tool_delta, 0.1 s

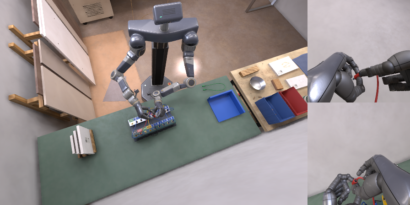R 2 985 267, 90 36 -22, -13 -27 -95, 15, tips 15 26 124, 15 68 125, 7 43 74, -10 41 66, -22 39 59. L 24 1003 248, -37 3 -93, -59 77 26, 1, tips 18 -35 106, 19 -56 107, 7 -45 63, -10 -43 56, -22 -42 51. Base. Camera 2131, 1 94 35, 100 -1 0

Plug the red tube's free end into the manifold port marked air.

R500500501t500502500i500498500m499501500r500500500l500500500 L500500500500500500499t502485492i502515491m500500500r500501499l501501500 B500500500
